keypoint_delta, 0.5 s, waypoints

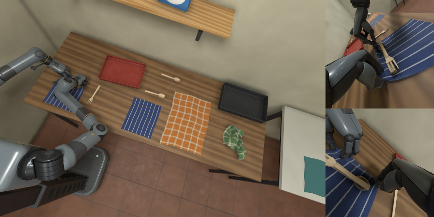R -460 1106 557, 0 100 1, 30 -1 95, 0, tips 17 41 123, 24 49 125, 6 48 124, -14 43 56. L -602 1128 628, 3 100 -1, -96 3 28, 23, tips 16 -22 124, 25 -61 125, 6 -62 125, -13 -41 67. Base. Camera 1146, 11 94 33, 99 -11 0

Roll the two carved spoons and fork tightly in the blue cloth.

R500500501t503519492i499489495m500491495r500499500 L508503498522500493481500505t501488499i499511499m500510500r500500500
